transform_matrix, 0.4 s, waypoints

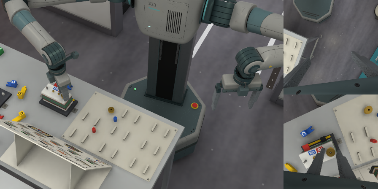R 522 -318 951, -1 0 -100, 66 76 -1, 36. L 449 360 1092, 0 0 -100, -39 92 0, 128. Base. Camera 1326 264 2279, -56 -17 -81, -31 95 2
right matrix: -0.755 0.656 -0.006 0.522 0.656 0.755 -0.003 -0.318 0.003 -0.006 -1.000 0.951; gripper: 0.036
left matrix: -0.923 -0.386 0.000 0.449 -0.386 0.923 0.000 0.360 0.000 0.000 -1.000 1.092; gripper: 0.128
base: 0.000 0.000 0.000

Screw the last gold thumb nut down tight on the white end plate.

right matrix: -0.750 0.662 -0.002 0.520 0.662 0.750 -0.004 -0.312 -0.001 -0.004 -1.000 0.970
left matrix: -0.923 -0.386 0.000 0.449 -0.386 0.923 -0.001 0.360 0.000 -0.001 -1.000 1.092
